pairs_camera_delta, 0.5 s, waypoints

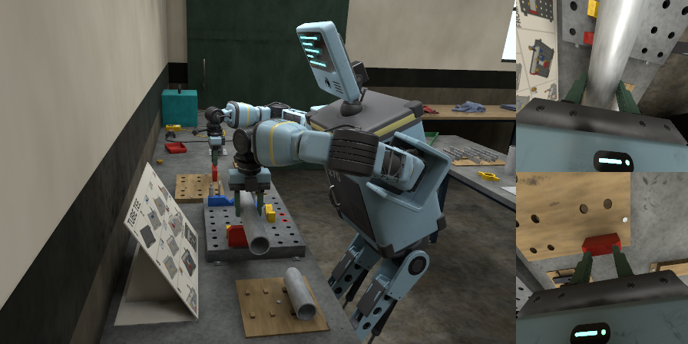R -195 -48 1782, -4 94 33, -22 -33 92, 38. L -27 111 1119, -3 94 33, 99 -3 16, 50. Base. Camera 649, 4 -94 -33

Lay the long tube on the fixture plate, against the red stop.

R: position x=+0 y=-1 z=+0 rotation rx=-0.1 ry=+0.0 rz=+0.1 | L: position x=-41 y=-72 z=+180 rotation rx=+0.0 ry=+0.0 rz=-0.3 grip=-10 | base forward=+0 left=+0 turn_left=+0.0
